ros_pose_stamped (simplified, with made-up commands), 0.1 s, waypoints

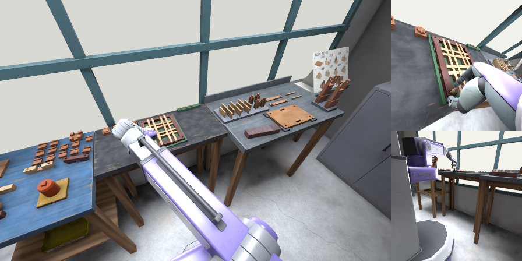R 639 133 871, 0 0 -100, 70 -71 0, 11, tips 15 26 122, 15 69 123, 6 34 84, -8 31 77, -18 32 69. Base. Camera 32 138 1487, 67 -30 -68, -41 -91 0
pose: {position: {x: 0.6393, y: 0.1329, z: 0.8714}, orientation: {x: -0.925, y: -0.380, z: -0.001, w: 0.000}}
gripper: {position: 0.0107}
thumb: {thumb_x: 0.0149, thumb_y: 0.0258, thumb_z: 0.1221}
index: {index_x: 0.0153, index_y: 0.0690, index_z: 0.1227}
middle: {middle_x: 0.0062, middle_y: 0.0341, middle_z: 0.0838}
ring: {ring_x: -0.0084, ring_y: 0.0311, ring_z: 0.0769}
little: {little_x: -0.0181, little_y: 0.0319, little_z: 0.0691}
base: {forward: 0.0000, left: 0.0000, turn_left: 0.000}

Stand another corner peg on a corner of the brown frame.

pose: {position: {x: 0.6396, y: 0.1330, z: 0.8825}, orientation: {x: -0.925, y: -0.380, z: 0.000, w: 0.004}}
gripper: {position: 0.0122}
thumb: {thumb_x: 0.0150, thumb_y: 0.0257, thumb_z: 0.1222}
index: {index_x: 0.0147, index_y: 0.0697, index_z: 0.1233}
middle: {middle_x: 0.0063, middle_y: 0.0364, middle_z: 0.0868}
ring: {ring_x: -0.0084, ring_y: 0.0311, ring_z: 0.0774}
little: {little_x: -0.0181, little_y: 0.0326, little_z: 0.0709}
base: {forward: 0.0001, left: -0.0005, turn_left: 0.000}
